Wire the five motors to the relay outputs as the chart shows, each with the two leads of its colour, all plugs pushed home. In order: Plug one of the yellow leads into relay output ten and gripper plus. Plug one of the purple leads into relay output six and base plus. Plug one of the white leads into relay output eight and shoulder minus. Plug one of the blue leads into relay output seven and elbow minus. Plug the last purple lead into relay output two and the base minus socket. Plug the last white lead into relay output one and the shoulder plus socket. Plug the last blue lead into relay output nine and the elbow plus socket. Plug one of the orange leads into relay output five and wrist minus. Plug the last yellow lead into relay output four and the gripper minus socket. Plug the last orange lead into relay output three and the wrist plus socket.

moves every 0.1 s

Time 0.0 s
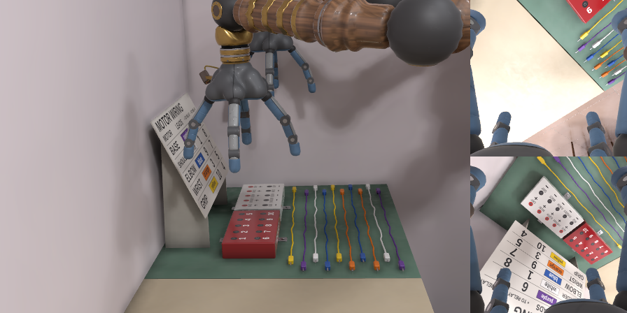C515 R523567691500600500488500401195t500390679i609500679m500609679r391500679e585509609 L499578562500600500512500599195t500610679i610500679m500390679r390500679e572517488

R501499501t500501500i498500500m500498500r502500500 L501499501
Rt500506501i491500502m500491502r509500502
Rt500530508i481500505m500481505r519500505
R502500501t500530508i481500505m500481505r519500505 L502499501
Rt500529505i481500504m500481504r519500504
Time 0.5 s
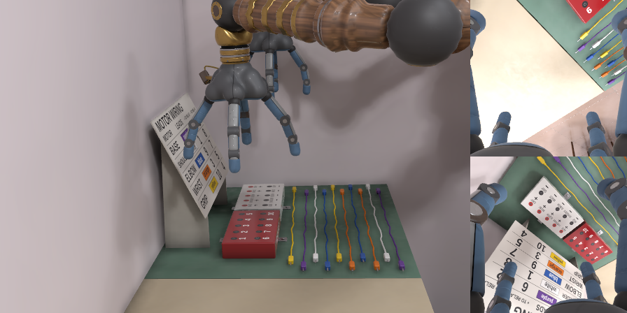C515 R523567691500600500488500401152t500419687i591500684m500591684r409500684e585509609 L499578562500600500512500599195t500610679i610500679m500390679r390500679e572517488

Ri481500502m500481502r519500502
Rt500510499i481500501m500481501r519500501
Rt500508498i481500500m500481500r519500500
Rt500509498i481500499m500481499r519500499
Rt500511496i481500498m500481498r519500498
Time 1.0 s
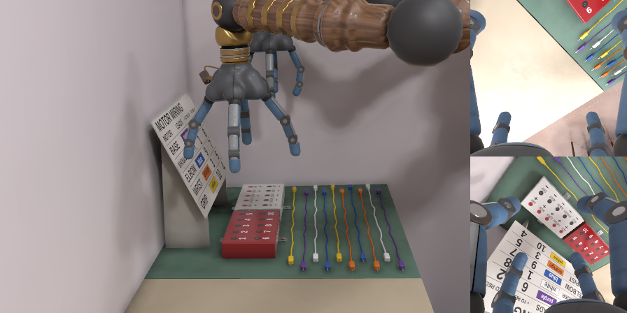C515 R523567691500600500488500401103t500438685i561500685m500561685r439500685e585510609 L499578562500600500512500599195t500610679i610500679m500390679r390500679e572517488

Rt500512495i481500497m500481497r519500497
Rt500512495i482500496m500482496r518500496
Rt500508497i482500496m500482496r518500496
Ri488500497m500482494r512500497
Rm500483493
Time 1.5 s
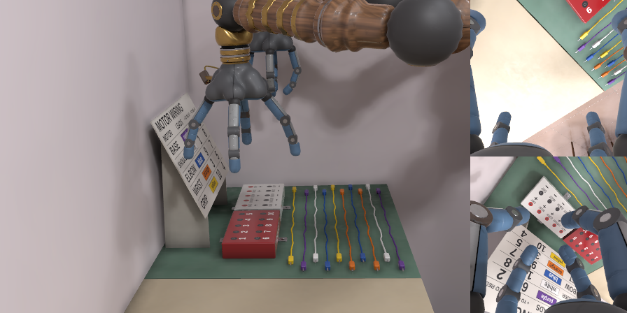C515 R523567691500600500488500401064t500452679i537500680m500536679r463500680e585510609 L499578562500600500512500599195t500610679i610500679m500390679r390500679e572517488

Rm500483493
R503499502m500484492
Rm500484491
Rm500485491
R501499501m500486490
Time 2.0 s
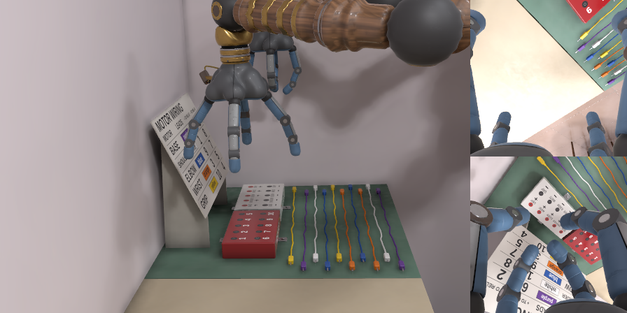C515 R523567691500600500488500401036t500453679i535500679m500508665r465500679e585510609 L499578562500600500512500599195t500610679i610500679m500390679r390500679e572517488

Rm500486489
Rm500487489 Lt500500499i498500500m500502500r502500500
Rm500488488 Lt500482505i481500505m500519505r519500505
Rm500489487 Lt500470508i481500505m500519505r519500505
Rm500489487 Lt500470507i481500505m500519505r519500505
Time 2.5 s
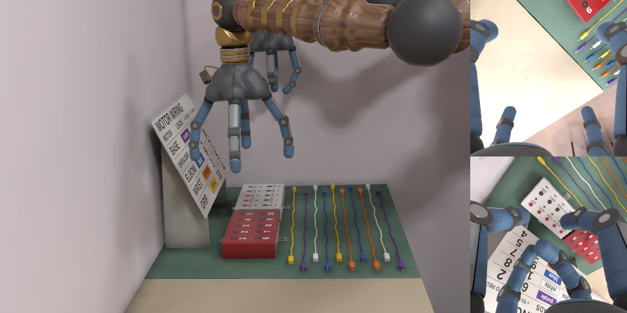C515 R523567692500600500488500401016t500453679i535500679m500489646r465500679e585509609 L499578562500600500512500599160t500587685i593500683m500407683r407500683e572517488

Rm500490487 Lt500476503i481500503m500519503r519500503
Rm500491486 Lt500485500i481500502m500519502r519500502
Rm500492486 Lt500489499i481500501m500519501r519500501
Rm500493486 Lt500491498i481500500m500519500r519500500
Rm500494487 Lt500490497i481500499m500519499r519500499
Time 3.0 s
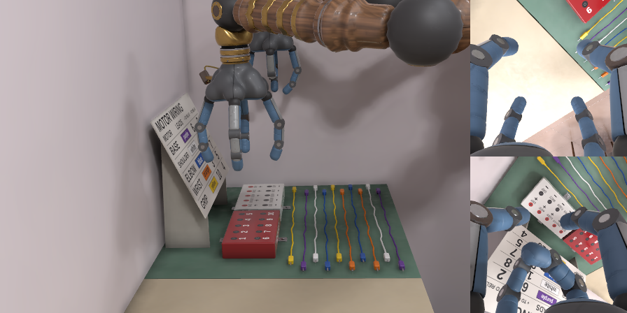C515 R523567691500600500488500401004t500453679i535500679m500477627r465500679e585509609 L499578562500600500512500599112t500564686i568500686m500432686r432500686e572517488

Rm500497489 Lt500488496i481500498m500519498r519500498
Rm500499492 Lt500488495i481500497m500519497r519500497
Rm500500494 Lt500490496i482500496m500519496r518500496
Li486500496m500518495r514500496
Lt500498499i491500496m500518494r509500496
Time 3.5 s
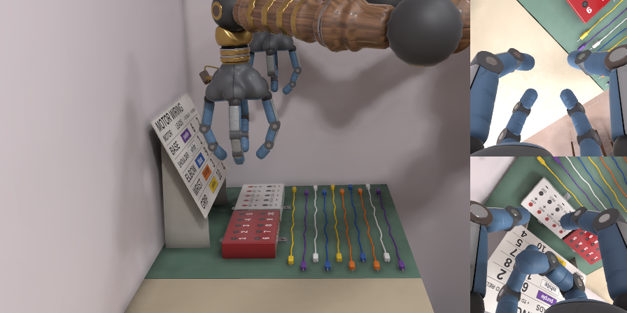C515 R523567692500600500488500401001t500453679i535500679m500474615r465500679e585509609 L499578562500600500512500599066t500548679i539500681m500462681r461500681e572517488

Lm500517493
L502498501m500517493
L503498502m500516492
L502498502m500516491
Lm500515490
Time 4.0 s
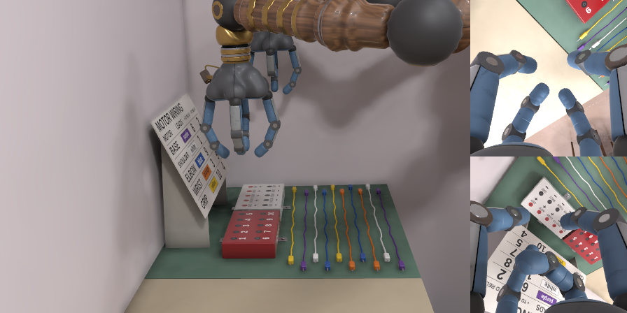C515 R523567691500600500488500401001t500453679i535500679m500474614r465500679e585509609 L499578562500600500512500599040t500547679i535500679m500488670r465500679e572517488

Lm500514489
Rt500502500i497500500r503500500 Lm500514489
Rt500509504i492500501r508500501 Lm500513488
Rt500513502i492500501r508500501 Lm500512487
Rt500516499i492500500r508500500 Lm500511487
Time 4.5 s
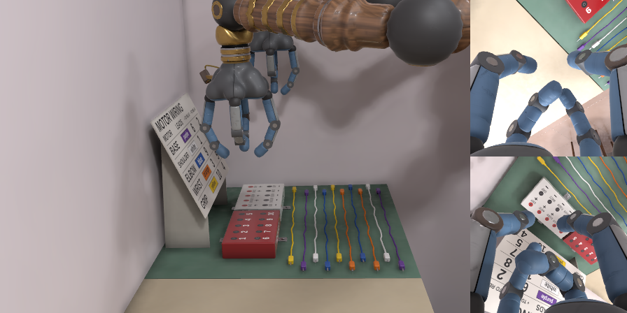C515 R523567691500600500488500401000t500463682i528500680m500474614r472500680e585509609 L499578562500600500512500599017t500547679i535500679m500511650r465500679e572517488

Rt500521495i491500499r509500499 Lm500510486
Rt500520494i493500499r507500499 Lm500510486
Rt500520493 Lm500509486
Rt500520491 Lm500508485
Rt500519490 Lm500506487
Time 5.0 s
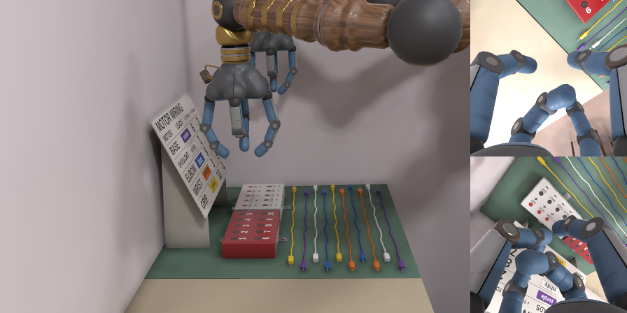C515 R523567691500600500488500401000t500496671i520500679m500474614r480500679e585509609 L499578562500600500512500599002t500547679i535500679m500525628r465500679e572517488

Rt500519490 Lm500503490
Rt500515491 Lm500501492
Lm500500494
Lm500499494
Rt500505494 Lt500498500i497500500m500499495r503500500
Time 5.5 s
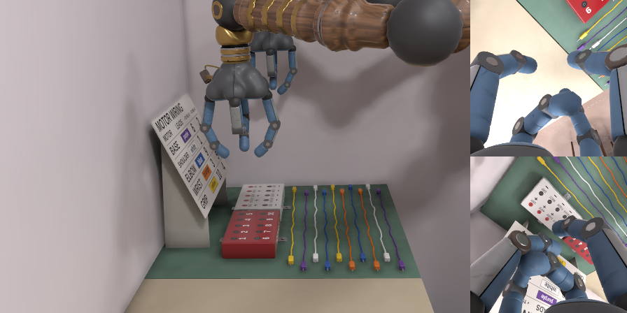C515 R523567691500600500488500401000t500510663i520500679m500476613r480500679e585509609 L499578562500600500512500599001t500547679i535500679m500526615r465500679e572517488

Rm500498500 Lt500491504i492500501r508500501
Rt500505495 Lt500487502
Rt500504494 Lt500484500i492500501r508500501
Rt500504495 Lt500480496i491500500r509500500
Lt500480494i492500499r508500499
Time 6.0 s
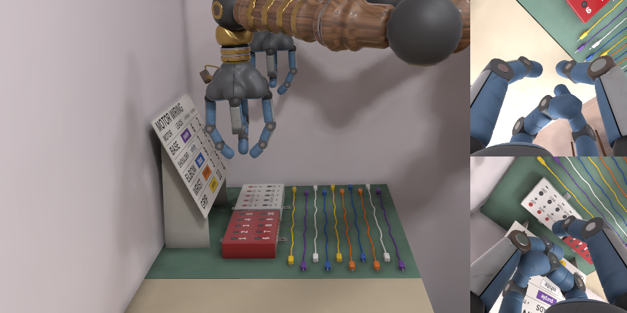C515 R523567691500600500488500401000t500514656i520500679m500476613r480500679e585509609 L499578562500600500512500599000t500524679i524500680m500526613r476500680e572517488

Lt500479493
Lt500479491
Rt500502499 Lt500480490
Lt500480488
Rt500501500 Lt500486491
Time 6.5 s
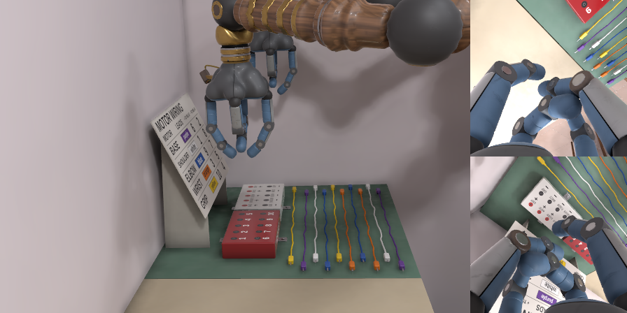C515 R523567691500600500488500401000t500515656i520500679m500476613r480500679e585509609 L499578562500600500512500599000t500493666i520500679m500526613r480500679e572517488

Rt500501500
Rt500501501 Lt500495495
Rt500502499 Lt500495494
R502498501t500504495 L502497501
R502494501e499495502 L502493501e499495502
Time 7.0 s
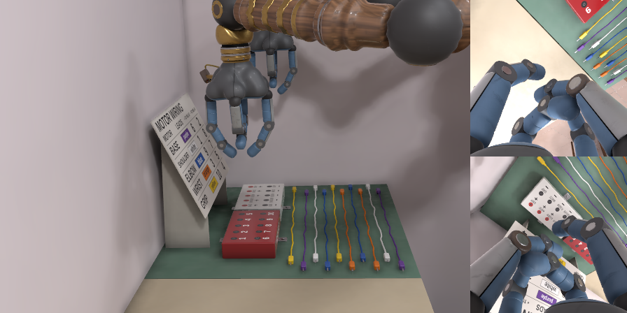C515 R523567692500600500488500401000t500513659i520500679m500476613r480500679e585509609 L499578562500600500512500599000t500486659i520500679m500524613r480500679e572517488

R501488501t500504495e498489502 L501488501e498489502
R501484501e498485502 L502483501e498485502
R502480501e498483502 L502479501t500499500e498483502
R502474501e498479502 L501474501t500498499e498479502
R502475501e498479502 L502474501t500496495e498480502
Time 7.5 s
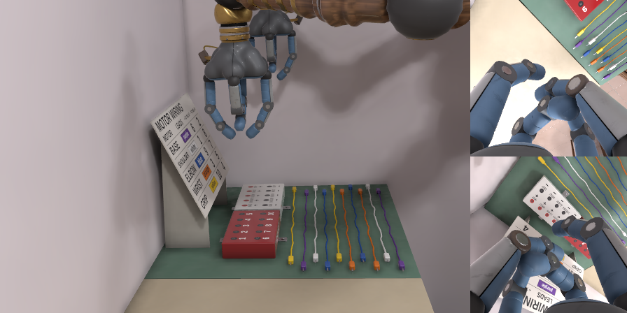C515 R524555692500600500488500401000t500515655i520500679m500476613r480500679e585500609 L499566562500600500512500599000t500487660i520500679m500524613r480500679e572507488

R501478501t500502499e498480502 L501477501t500496495e498480502
R501480501e498481502 L501479501t500496495e498481502
R501480501t500501500e498481502 L501479501e498482502
R501480501e498482502 L502480501e498483502
R502481501t500501501e498484502 L502481501e498484502
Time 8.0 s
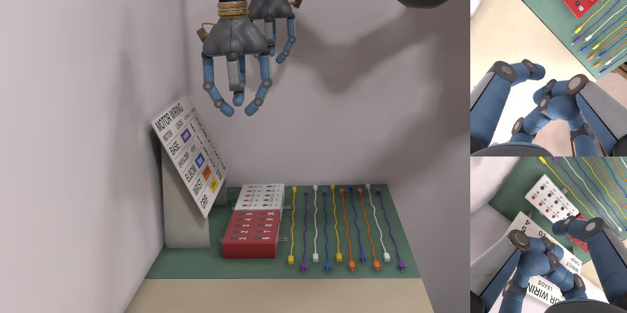C515 R523544691500600500488500401000t500514657i520500679m500475613r480500679e585489609 L499555562500600500512500599000t500485656i520500679m500524613r480500679e572496488

R502482501e499484502 L502481501e499484502
R502481501t500502499e499482502 L501480501e499481502
R502479501t500504495e498480502 L501479501t500499499e498480502
R502480501e498481502 L502480501t500499500e498482502
R501480501t500504495e498482502 L502480501e498483502
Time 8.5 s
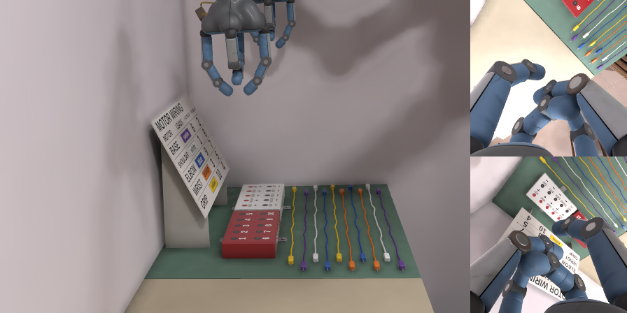C515 R524533691500600500488500401000t500514657i520500679m500476613r480500679e585478609 L499544562500600500512500599000t500485656i520500679m500524613r480500679e572485488

R501482501e498483502 L501481501t500499501e498483502
R501482501e498483502 L501481501e498483502
R502482501e498484502 L502481501e498484502
R502482502e498484502 L502481501t500497496e498484502
R502483502t500502499e498485502 L502482501t500496495e498485502
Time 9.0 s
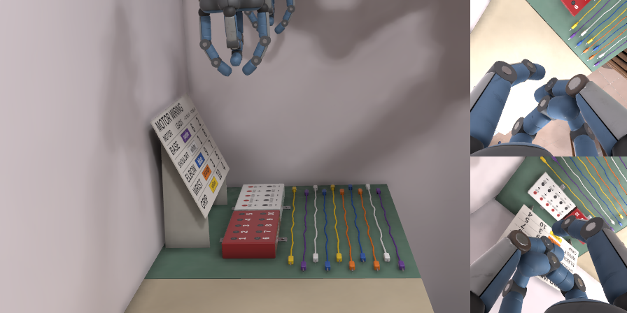C515 R523524692500600500488500401000t500515655i520500679m500476613r480500679e585468609 L499534562500600500512500599000t500486658i520500679m500524613r480500679e572475488

R502484501e498486502 L501484501t500496495e498486502
R501485501t500501500e499486501 L501484501e498486503
R501484501t500501500e499484501 L502484501e499484502
R502486501t500501501e499485501 L502486501t500498498e499485502
R502491501e499491500 L502491501e499492501
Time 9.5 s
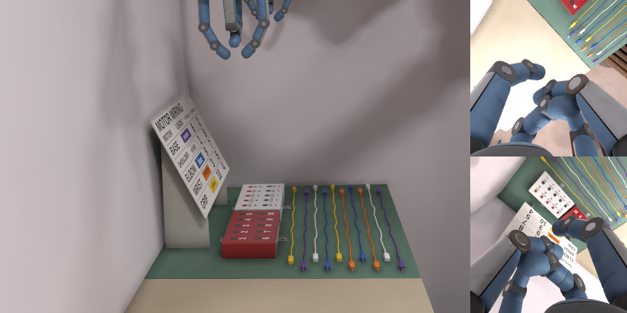C515 R523516691500600500488500401000t500513659i520500679m500476613r480500679e585459609 L499527562500600500512500599000t500485655i520500679m500524612r480500679e572466488

Rt500502499 Lt500499499
Rt500504495 Lt500499500
hold
Rt500504495 L501498502t500499500
Lt500499501
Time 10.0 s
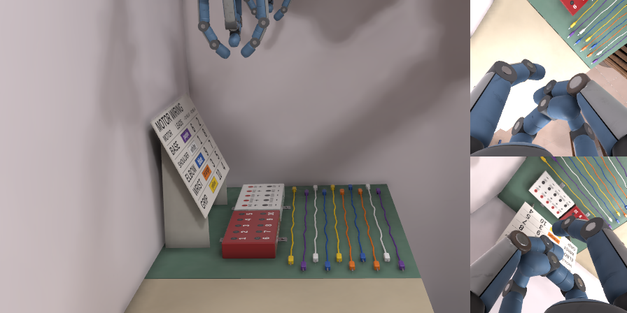C515 R523515691500600500488500401000t500514656i520500679m500476613r480500679e585458609 L499527562500600500512500599000t500485657i520500679m500524613r480500679e572465488

B500501500
B500508500
R502499501 Lt500496496 B500519500
Rt500502499 Lt500496495 B500530500
Lt500496495 B500537500
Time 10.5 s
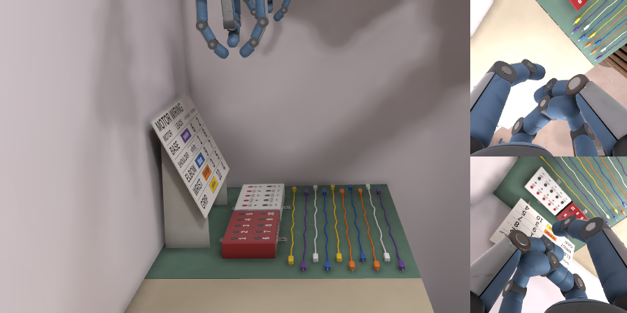C515 R523516686500600499488500401000t500515655i520500679m500476613r480500679e585458601 L498526557500600499512501599000t500486657i520500679m500524613r480500679e571465480

Rt500501500 B500540500
Rt500501500 B500537500
B500530500
Rt500501501 B500520500
Rt500502499 B500508499
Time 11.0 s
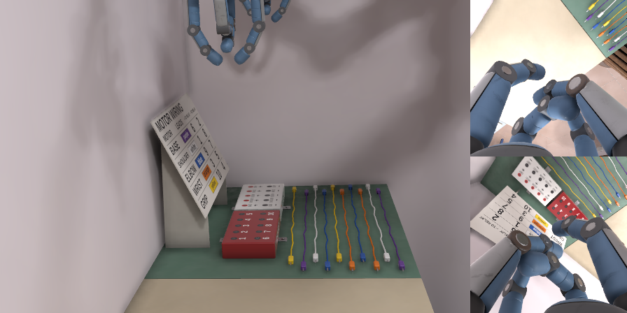C515 R520515665500600501488501401000t500512659i520500679m500476613r480500679e582458584 L496527535500600501512499599000t500485655i520500679m500524612r480500679e568465463

Rt500504496 Lt500499500
Rt500504494
Rt500504495 Lt500499500
Lt500499500
L501500494t500499501
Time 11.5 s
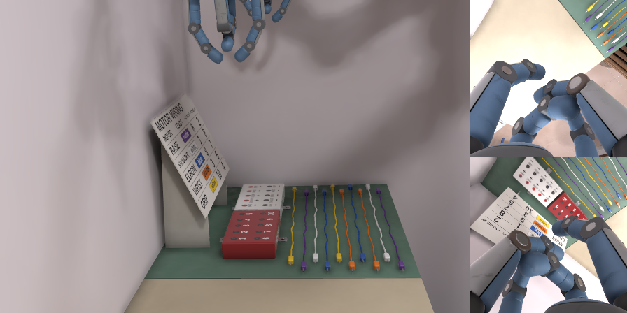C515 R520515667500600500488500401000t500514656i520500679m500476613r480500679e582458583 L496526538500600500512500599000t500486658i520500679m500524613r480500679e568465463

Lt500498500
Lt500496496
Rt500502499 Lt500496495
hold
Rt500501500 L502499502t500497496
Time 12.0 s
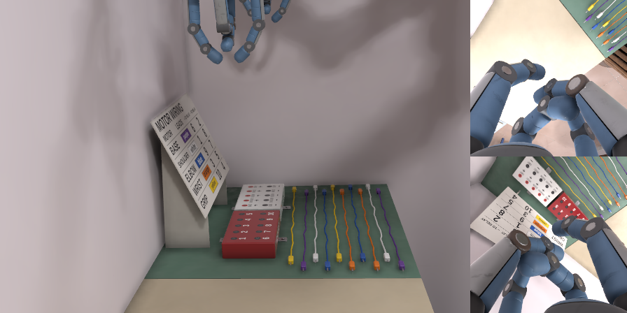C515 R520516667500600500488500401000t500515656i520500679m500476613r480500679e582458583 L496526537500600500512500599000t500486657i520500679m500524612r480500679e568465463

R501500501501500501500
R499501505503500503500t500501501
R496503513506500506500
R492505522508500510500t500502499 Lt500499499
R490504530511501513500t500504495e503527498 Lt500499500
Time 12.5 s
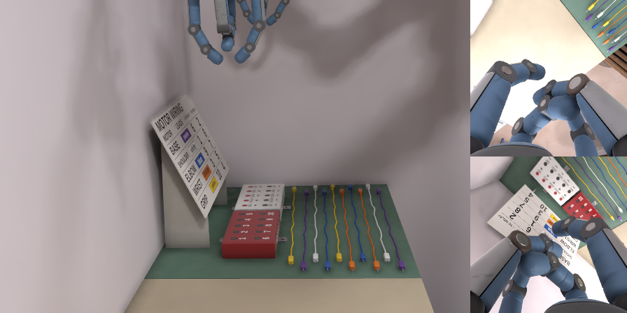C515 R516517673489599510487509401000t500512659i520500679m500476613r480500679e583463582 L496527537500600500512500599000t500485655i520500679m500524613r480500679e569465463

R490500535514501515500e505534498
R490494537516500516500t500504495e507538498 Lt500499500
R491488537518500517500e509537498 Lt500499501
R492482536518501518500
R494477533518501517500
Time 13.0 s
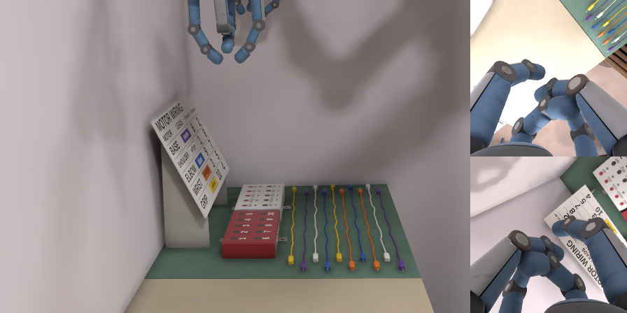C515 R509512692463586535481530407000t500515655i520500679m500476613r480500679e587480581 L496526537500600500512500599000t500487659i520500679m500524613r480500679e569465463

R497475529517501515500 Lt500496496
R499476524514500513500t500502499 Lt500496495
R500479518511500511500 Lt500496495
R501485511508501508500t500501500
R502492506505500504500t500501500
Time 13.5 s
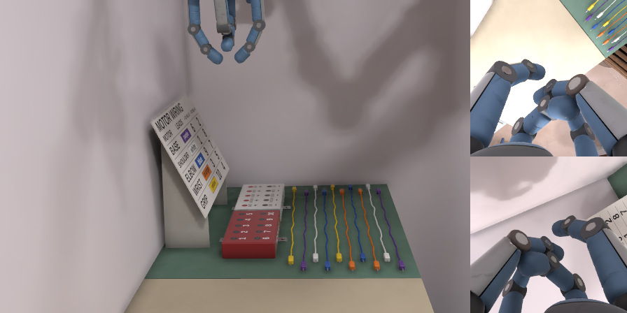C515 R507500704447566553472545415000t500515656i520500679m500476613r480500679e590494582 L496526537500600500512500599000t500485656i520500679m500524613r480500679e569465463

Rt500501501
hold
Rt500502499
Rt500504495 Lt500499500
R504508501499500499500e501500499
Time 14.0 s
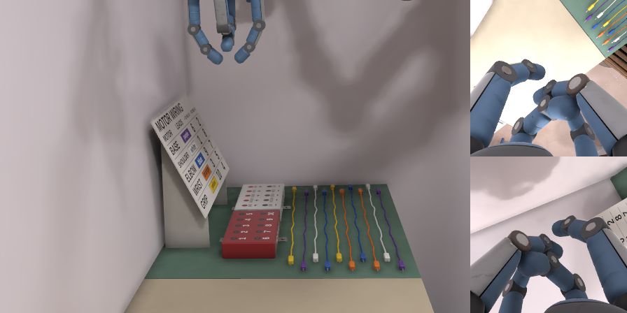C515 R507500704446565554472546416000t500513658i520500679m500476613r480500679e591495582 L496526537500600500512500599000t500485656i520500679m500524612r480500679e569465463

R508527500497501496500t500504495e503505499 Lt500499500
R512542500495501493500e504511501 Lt500499500
R513547500495500492500e504513503 Lt500499501
R513546499495500492500e504513503 Lt500498499
R513546499495500492500e503512503 Lt500496496
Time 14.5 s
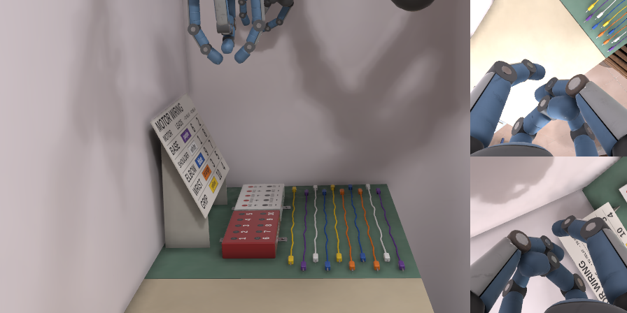C515 R513524703456575549477543413000t500515655i520500679m500476613r480500679e594500583 L496527537500600500512500599000t500487659i520500679m500524613r480500679e569465463

R513546499495500492500t500502499e502511504 Lt500496495
R513546499494500492500e501511505 Lt500496495
R513546500494500492500t500501500e500511507 Lt500497496
R512546500495500492500t500501500e500511507
R512546499495500492500e500511507
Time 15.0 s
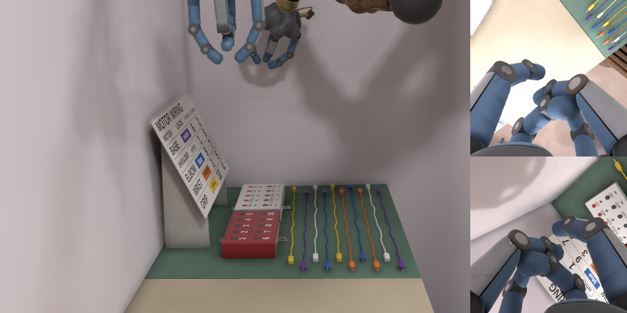C515 R520551702468585542483538409000t500514657i520500679m500475613r480500679e595507585 L496526537500600500512500599000t500485655i520500679m500524612r480500679e569465463

R513546499495500492500t500501501e499511508
R513546500495500492500t500502499e498511509 Lt500499499
R512546500495500492500t500504496e497511510 Lt500499500
R513546500495500492500t500504494e497511511
R513546500494501492500t500504495e497512512 Lt500499501
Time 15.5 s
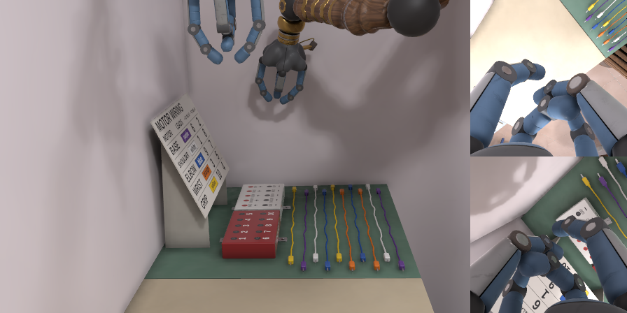C515 R526575702481592535488533406000t500514657i520500679m500476613r480500679e595514589 L496526537500600500512500599000t500485656i520500679m500524613r480500679e569465463

R512546499494501493500e497512513
R512546499495500493500e497512514 Lt500499501
R512546500495500492500e496512515 Lt500498499
R512546500495500492500e495512516 Lt500497496
R511541499495500493500t500502499e496511515 Lt500496495
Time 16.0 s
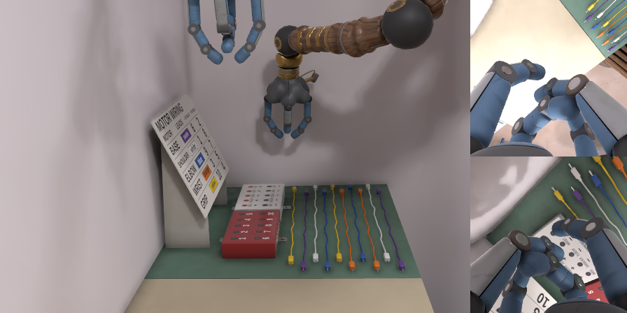C515 R533604701497597525492525404000t500515655i520500679m500476613r480500679e594521597 L496527537500600500512500599000t500486657i520500679m500524613r480500679e569465463

R509532499496500495500e497508513 Lt500496495
R506520500498500497500t500501500e498505509
R504508501499500499500
Rt500501501 Lt500498498
hold
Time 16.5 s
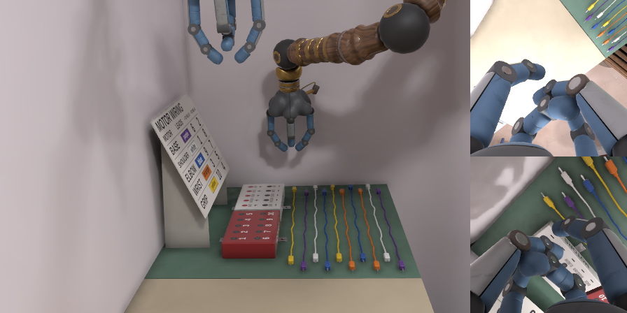C515 R535611700501597523493523403000t500514658i520500679m500475613r480500679e593524601 L496526537500600500512500599000t500485655i520500679m500524612r480500679e569465463

Rt500502499 Lt500499499
Rt500504495 Lt500499500
hold
R500500500t500504495 Lt500499501
hold
Lt500499501
Lt500498499
